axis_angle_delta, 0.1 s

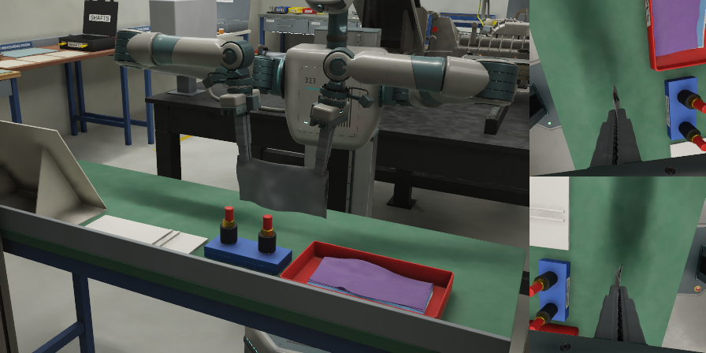R 488 -132 181, 5 11 -99, -99 14 -4, 3. L 516 74 180, 2 -13 -99, 99 -15 4, 2. Base. Camera 1835 376 645, -89 -30 -34, -32 95 1

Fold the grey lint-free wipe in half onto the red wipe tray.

right position: 1.1 4.7 0.2; rotation: 0.38 -0.92 0.09 0.7; gripper: 0.3
left position: 1.2 4.7 0.2; rotation: 0.19 -0.50 0.85 0.6; gripper: 0.3
base: 0.0 0.0 0.0
